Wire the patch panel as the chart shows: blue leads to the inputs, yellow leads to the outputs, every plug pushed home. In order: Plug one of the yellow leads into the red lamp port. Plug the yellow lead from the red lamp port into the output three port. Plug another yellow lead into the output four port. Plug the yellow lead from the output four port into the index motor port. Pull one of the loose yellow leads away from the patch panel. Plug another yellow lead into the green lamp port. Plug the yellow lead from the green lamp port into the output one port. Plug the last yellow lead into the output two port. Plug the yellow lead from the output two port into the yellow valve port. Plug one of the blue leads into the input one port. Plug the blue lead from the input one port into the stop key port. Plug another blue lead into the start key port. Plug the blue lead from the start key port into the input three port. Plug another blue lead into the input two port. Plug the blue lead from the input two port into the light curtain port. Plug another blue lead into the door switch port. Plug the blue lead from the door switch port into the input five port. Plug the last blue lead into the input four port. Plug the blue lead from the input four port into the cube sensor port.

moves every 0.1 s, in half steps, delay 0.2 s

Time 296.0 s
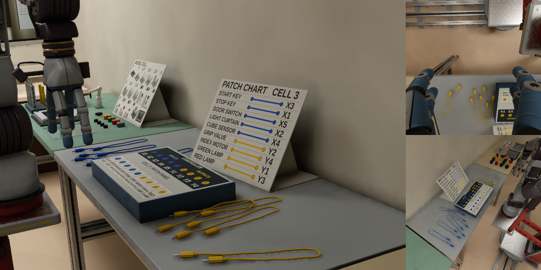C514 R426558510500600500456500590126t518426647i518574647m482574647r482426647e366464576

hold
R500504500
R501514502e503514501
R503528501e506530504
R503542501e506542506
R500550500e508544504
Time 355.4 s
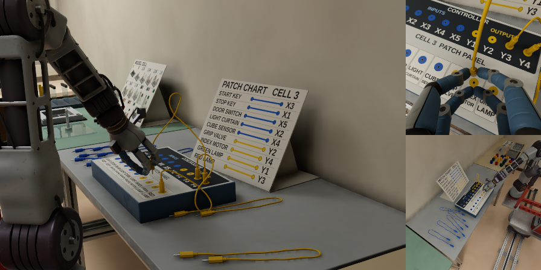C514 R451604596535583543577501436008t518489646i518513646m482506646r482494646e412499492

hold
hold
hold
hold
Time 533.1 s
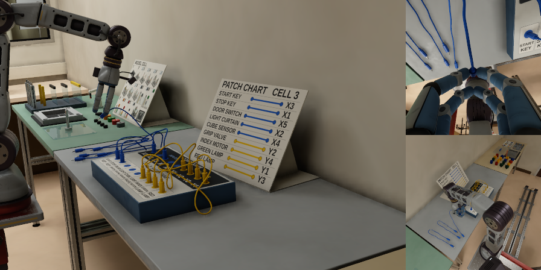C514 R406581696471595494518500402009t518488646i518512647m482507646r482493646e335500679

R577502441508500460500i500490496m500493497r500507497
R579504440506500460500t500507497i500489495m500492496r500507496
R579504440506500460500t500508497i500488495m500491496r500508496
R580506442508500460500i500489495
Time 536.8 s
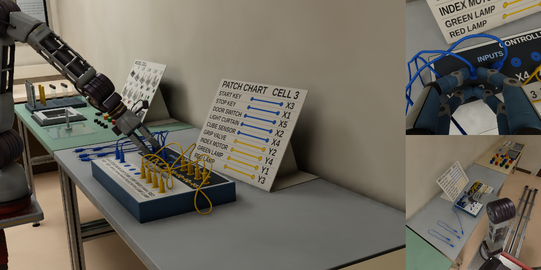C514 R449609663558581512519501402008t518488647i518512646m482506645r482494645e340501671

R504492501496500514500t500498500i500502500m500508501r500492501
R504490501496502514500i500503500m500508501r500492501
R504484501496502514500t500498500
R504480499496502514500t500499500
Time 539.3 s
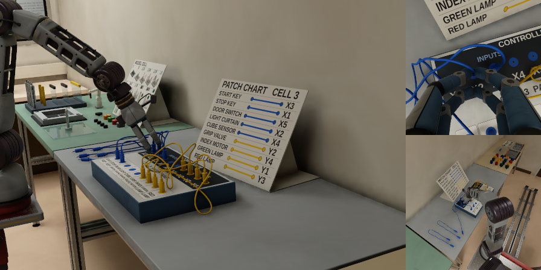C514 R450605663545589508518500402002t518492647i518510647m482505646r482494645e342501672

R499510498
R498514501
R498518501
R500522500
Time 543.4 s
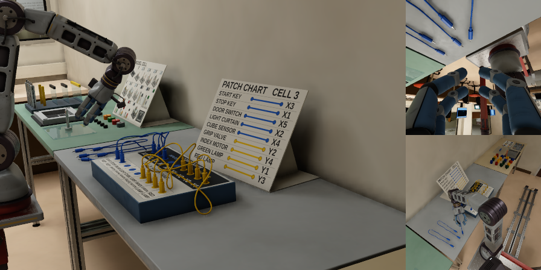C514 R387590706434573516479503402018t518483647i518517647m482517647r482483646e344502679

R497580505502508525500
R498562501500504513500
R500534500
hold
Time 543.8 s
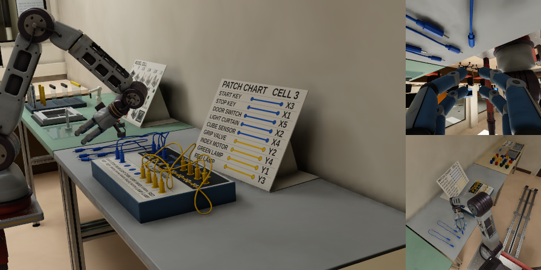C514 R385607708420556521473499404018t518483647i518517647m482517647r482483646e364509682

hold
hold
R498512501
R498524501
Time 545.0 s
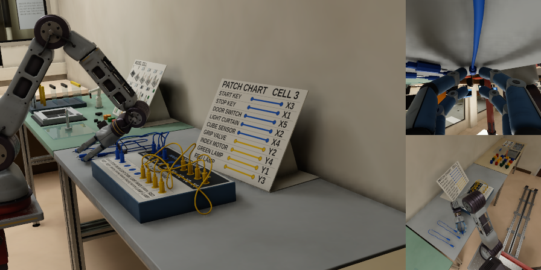C514 R385622708419555521474499403018t518483647i518517647m482517647r482483646e376515685

hold
Rt500504500i500496500m500497500r500503500
Rt500505500i500495500m500495500r500504500
Rt500505500i500495500r500504500
Rt500505500i500494500m500495500r500505500
Rt500505500i500494500m500495500r500505500
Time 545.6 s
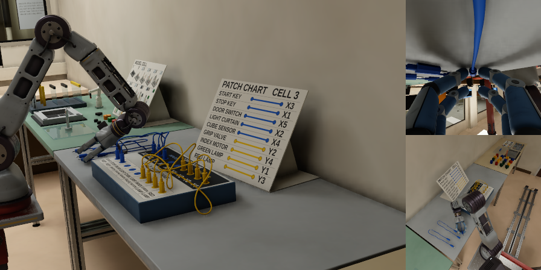C514 R385622709419555521474499403014t518486647i518515647m482515647r482485646e376515685

Rt500500499i500499499m500495500r500505500
Ri500499499m500495500r500505500
Rm500495500r500505500
Rt500502499i500497499m500499499r500501499
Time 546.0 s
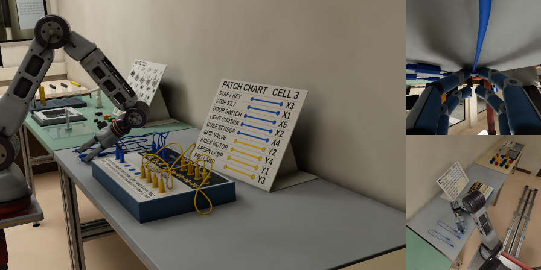C514 R385622708419555520474498403010t518488647i518514648m482509647r482490646e376515685

Rt500505499i500492497m500494497r500505497
Rt500508497i500487495m500490494r500510495
R500502500i500487495m500490495
Rr500509496
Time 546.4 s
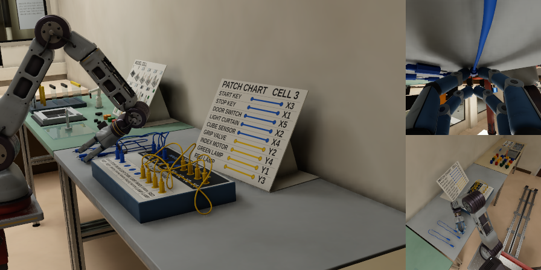C514 R385622708419555520474498403010t518489646i518514647m482506646r482493646e376515685

hold
hold
R500488500
R500472500501500497500
R498448501500498487500t500506498i500490497m500493497r500507497
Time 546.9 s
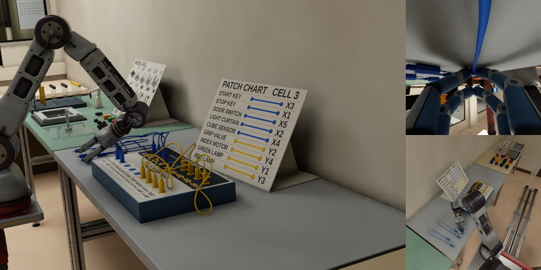C514 R385622708419555520474498403008t518489646i518513646m482505646r482494646e376515685

R496428501499494479500t500504499i500494498m500496499r500504499
R492406501499492471500t500503499i500495498m500497499r500503499
R493396498499492465500
R494388496500492462500
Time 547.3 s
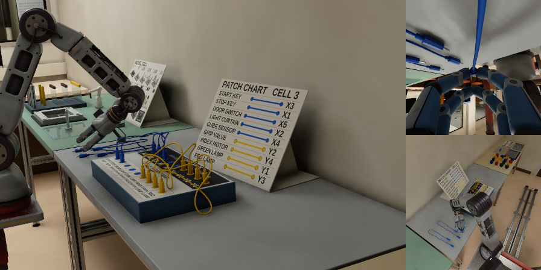C514 R384608709427566518478502403009t518489647i518513647m482506646r482493646e359506683

R501394489498492463500
R515408468498492463500
R532426443499490465500t500505498i500493498m500495498r500505498
R547452424499490465500t500504498i500494498m500496498r500504498
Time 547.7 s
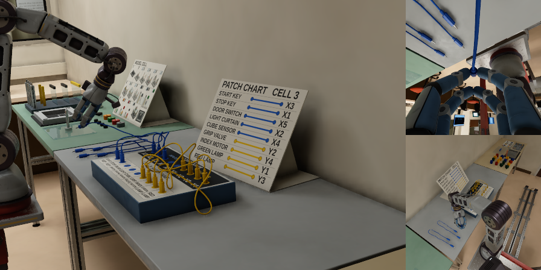C514 R384589707444582514483506402009t518489647i518513647m482506646r482493646e338500679

R552474414498490463500t500505498i500493498m500495498r500505498
R554490409498492463500i500492497m500494497r500506497
R556498408498492463500t500506498i500490497m500493497r500507497
R558502407496490463500t500507497i500490496m500492496r500508496
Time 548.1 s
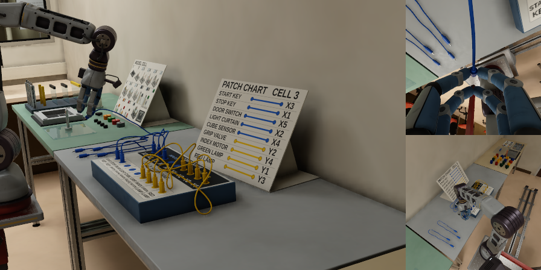C514 R394580691467594511492509401009t518489646i518513647m482506646r482493646e324499676

R557504405496490461500i500489496m500491496r500509496
R557506405498490461500t501508497
R557506405498492461500
R558506407496492463500
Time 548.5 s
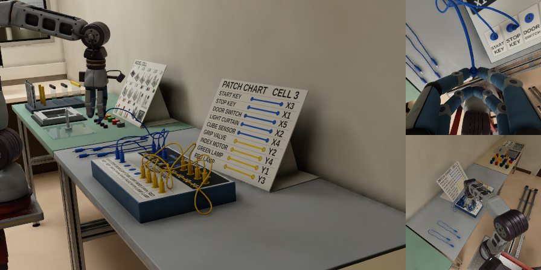C514 R407580671492599509500509400008t518489646i518513647m482505646r482494646e320499675

R558506407496492463500
R560506407498490461500
R560508407498490461500
R559520409498492461500
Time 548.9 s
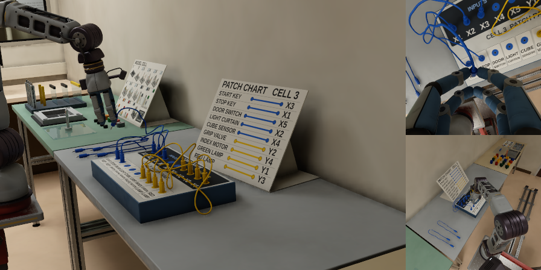C514 R421581650521597509509507401008t519489646i518513647m482505646r482494646e321499675

R554536415498492463500
R543564431498492463500
R531588452497494465500
R516588472498496475500
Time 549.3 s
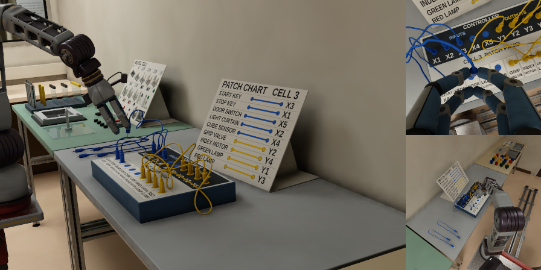C514 R432585634543590510516503401008t519489646i518513647m482505646r482494646e326499673

R504572486
R499550496499500496500
R500532500t499505498i501492497m500494498r500505498
R501518502t499503499i501495498m500497499r500503499
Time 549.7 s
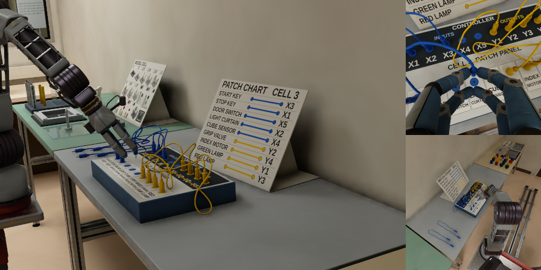C514 R435601629555583511519500402008t519489646i518513647m482505646r482494646e333500667

Ri501495499
Ri501495498
Ri501495498
R497500499
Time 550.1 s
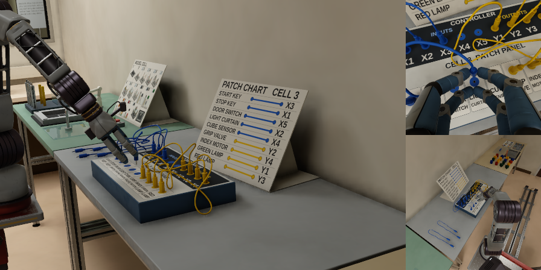C514 R436604629555583510519500402009t518489647i518514647m482506646r482493646e335500666

R493502498501500497500
R486506496503500497500
R484508495503500497500
R484508497503500497500
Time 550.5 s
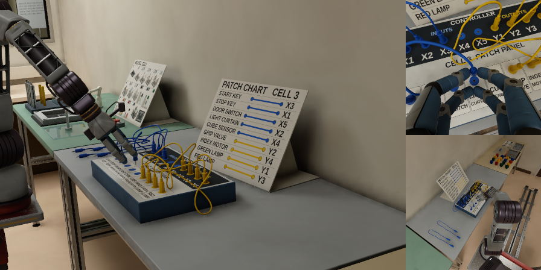C514 R435604629556582511519500402009t518489647i518513647m482506646r482493646e334500666

R491508497
R496512499
R500514500
R500512500
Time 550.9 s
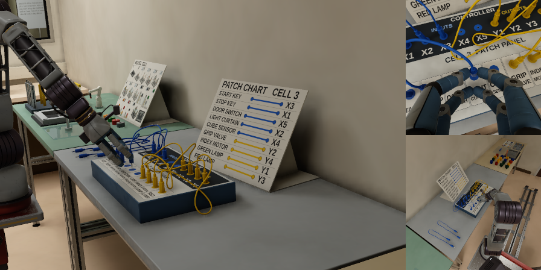C514 R432606628557581512519501402009t518489647i518513647m482506646r482493646e334500666

R500510500
R500510500
R500510500
R500508500
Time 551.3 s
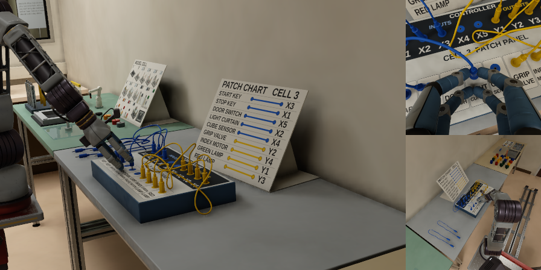C514 R432608628557581512519501402009t518489647i518513647m482506646r482493646e335500665

Rt500505498i501494498m500495498r500505498
Rt500506497i501493497m500494497r500506497
Rt500507497i501491497m500493497r500507497
Ri501490497m500492496r500508496
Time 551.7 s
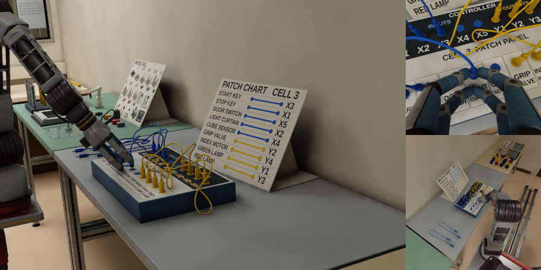C514 R432609628558581512519501402009t518489647i518513647m482506646r482493646e335501665

R501504502501500502500t500505498i501492497m500494497r500506497
R501500502500500506500t500502499i500497499m500498499r500502499
R503496501497500511500t500499500i500501500m500501500r500499500
R504492501496500514500
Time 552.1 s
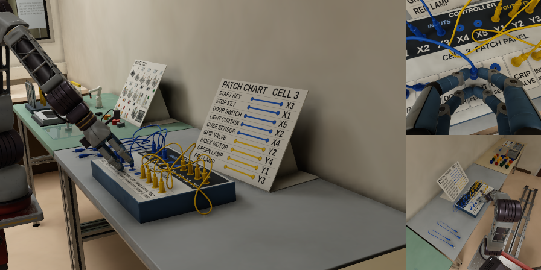C514 R432609628557581512519501402008t518489646i518513646m482506646r482493645e335501665

R504490499496502514500t500499500i500501500m500501500r500499500
R504484499496502514500t500499500i500501500m500501500r500499500
R504478499496500514500t500498500i500502500m500502500r500498500
R502484499
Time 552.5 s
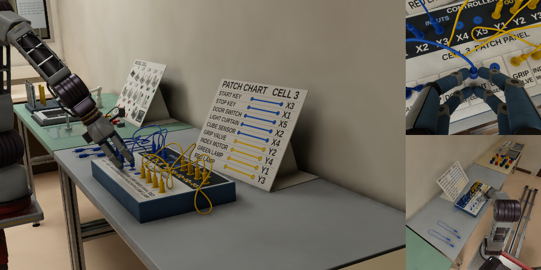C514 R432607628549587510518501402012t518487647i518515647m482507646r482492646e336501665

Ri500501500m500503500r500497500
R500500500i500499500m500505501r500496501
Ri500498500m500505501r500496501
Rt501502500m500499501r500501501
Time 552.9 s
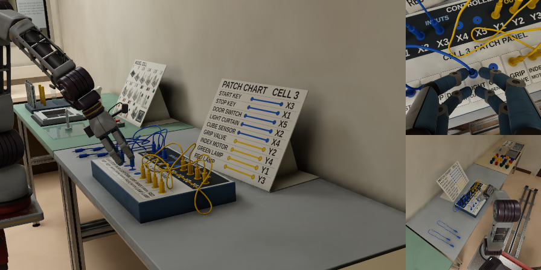C514 R433605628545589508518500402015t518486647i518517647m482510646r482489646e336501666

R501500502t501505500i500495500m500495500r500505500
R503500503t500505500i500495500
Rt500505500i500495500m500494500r500506500
Rt500505500i500494500m500495500r500505500
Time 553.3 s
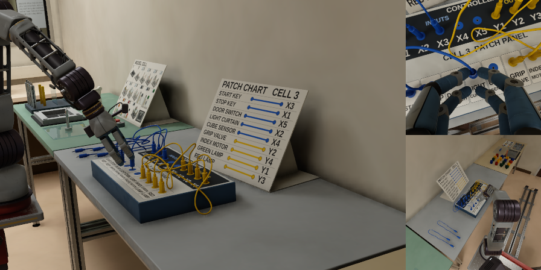C514 R433605628545589509518500402007t519490647i518512647m482509647r482491647e336501666

Rt500502499i500496499m500497499r500502499
R500502500t500505497i500490495m500492495r500508495
R500504500t500509495i500485492m500486492r500513492
R498506501t500513495i500483492m500484492r500517492
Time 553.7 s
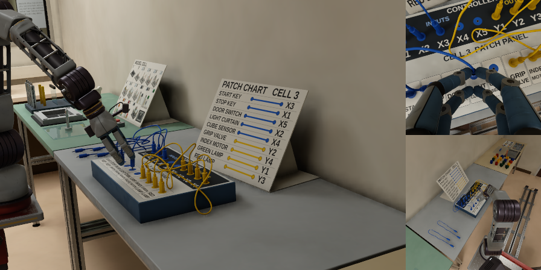C514 R433605629545589509518500402004t519491647i518510647m482506647r482493647e336501666

R497510499i500483492m500484492
R497516499t500512495i500482492m500483492r500517492
R497518499t500512494m500483491
R498522501
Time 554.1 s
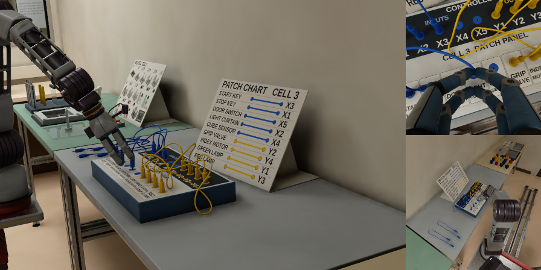C514 R433606628545589508518500402000t519493646i518509646m482505646r482494646e336501666

R499526503
R499530503
R499530503
hold
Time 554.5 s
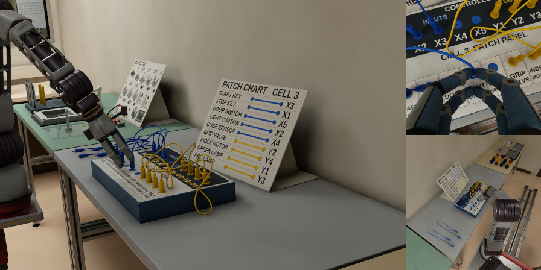C514 R433606628547588508518499402000t519493646i518509646m482505646r482495646e336501665

hold
R499514504t499510495i500484493m500485492r500515492
R499500504t499503498i500493497m500494496r500506496
R501498502t500496500i500502500m500505500r500495500
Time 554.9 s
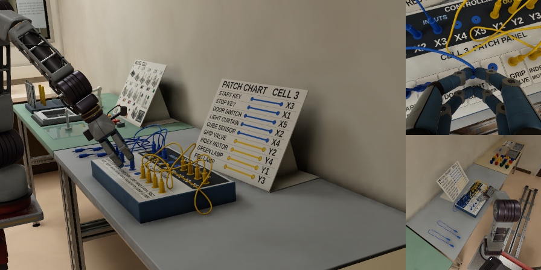C514 R432606628547588508518499402000t519493646i518509645m482505646r482495646e336501666

R500500500t500493501i500506501m500509501r500491501
R500496500t500494501i500506501
R501490502
R500490500t500499500
